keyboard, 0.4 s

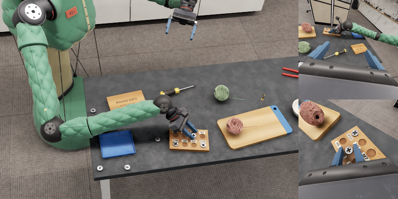R 282 1580 1061, 71 63 -31, -40 0 -92, 31. L 213 1352 1477, -24 34 -91, -97 -7 23, 110. Camera 1611, 4 78 62, 100 -5 0

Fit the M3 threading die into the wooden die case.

R> a20 r26 s2 e1 z9
